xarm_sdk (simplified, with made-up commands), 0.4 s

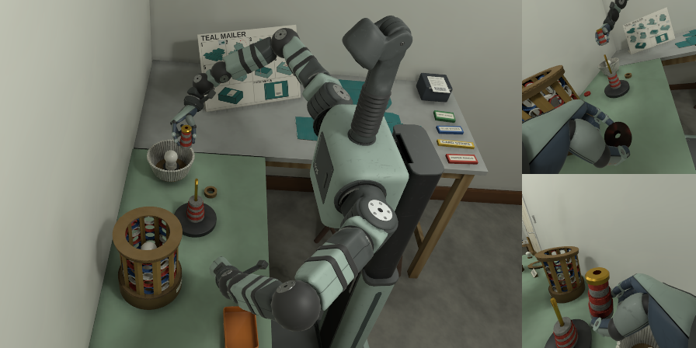R 465 -333 233, -19 74 -64, 97 26 1, 20, tips 12 17 104, 12 62 105, 5 37 53, -8 36 47. L 347 106 146, -37 -27 -89, -60 80 1, 25, tips 13 -12 104, 13 -63 105, 5 -38 53, -8 -36 47. Base. Camera 496 928 1368, -16 -69 -70, -99 11 11
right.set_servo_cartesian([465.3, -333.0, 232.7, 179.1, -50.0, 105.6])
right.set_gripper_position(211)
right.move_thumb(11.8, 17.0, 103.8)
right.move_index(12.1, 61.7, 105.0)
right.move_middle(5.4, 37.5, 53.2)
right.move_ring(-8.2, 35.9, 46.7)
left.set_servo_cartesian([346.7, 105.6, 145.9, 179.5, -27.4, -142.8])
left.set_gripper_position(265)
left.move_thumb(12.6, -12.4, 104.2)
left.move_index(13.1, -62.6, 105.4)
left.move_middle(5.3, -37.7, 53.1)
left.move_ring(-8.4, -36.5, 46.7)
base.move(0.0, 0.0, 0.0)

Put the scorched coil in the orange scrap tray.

right.set_servo_cartesian([465.5, -332.6, 232.9, 179.1, -50.0, 105.6])
right.set_gripper_position(50)
right.move_thumb(13.7, 30.4, 101.0)
right.move_index(13.8, 47.7, 101.9)
right.move_middle(5.4, 37.6, 53.2)
right.move_ring(-8.2, 35.9, 46.6)
left.set_servo_cartesian([334.5, 193.8, 102.7, 179.2, -27.3, -148.3])
left.set_gripper_position(105)
left.move_thumb(12.9, -23.1, 103.2)
left.move_index(13.8, -50.3, 103.0)
left.move_middle(5.3, -37.7, 53.0)
left.move_ring(-8.3, -36.0, 47.1)
base.move(-0.1, -0.1, 0.0)
